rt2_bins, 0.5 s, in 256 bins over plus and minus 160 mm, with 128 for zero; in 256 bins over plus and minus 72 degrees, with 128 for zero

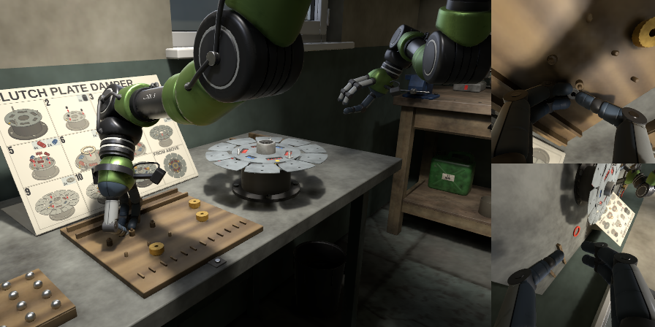R 430 -447 158, 50 70 -52, -2 61 79, 26, tips 0 -23 146, 12 21 147, -12 21 147. L 507 251 1, 0 0 -100, -64 77 0, 4, tips 0 12 129, 12 -9 130, -12 -10 131. Base. Camera -85 558 347, 64 -70 -32, -74 -67 -1

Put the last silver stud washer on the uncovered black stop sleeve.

0 128 128 128 128 128 128 203 128 128 128 128 128 128 128 128 128 128 122 153 128 128 119 255 128 128 128 128 128 128 128 127 129 128 128 128
